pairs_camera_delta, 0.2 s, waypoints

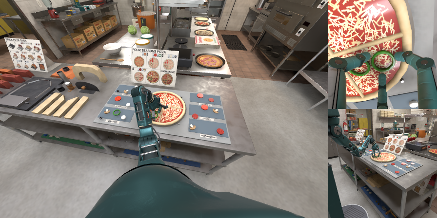R -68 34 767, 0 64 77, -84 42 -34, 56, tips 0 -37 153, 32 18 153, -31 18 152. Base. Head -14 50. Camera 656, 0 -64 -77

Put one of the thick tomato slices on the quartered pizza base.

position x=-20 y=-27 z=-17 rotation rx=+0.1 ry=-6.0 rz=-7.3 grip=+4 thumb thumb_x=+0 thumb_y=-2 thumb_z=+0 index index_x=+0 index_y=+0 index_z=+0 middle middle_x=-2 middle_y=+1 middle_z=+0
